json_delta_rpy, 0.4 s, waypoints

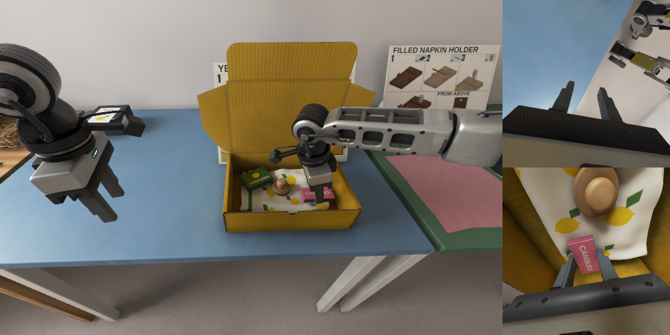R 469 -149 36, 1 -26 -96, 100 8 -1, 38. L 325 260 152, 0 0 -100, -96 -29 0, 44. Base. Head 3 43. Camera 123 4 437, 73 4 -68, 5 -100 0

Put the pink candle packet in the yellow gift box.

{"right": {"position": {"x": 0.0, "y": -1.0, "z": -10.0}, "rotation": {"roll": 0.1, "pitch": -0.3, "yaw": -0.7}, "grip": 0.27}, "left": {"position": {"x": -0.2, "y": 1.0, "z": 0.3}, "rotation": {"roll": -0.1, "pitch": 0.0, "yaw": 0.0}}, "base": {"forward": 0.0, "left": 0.1, "turn_left": 0.0}, "head": {"pan": -0.1, "tilt": 0.0}}
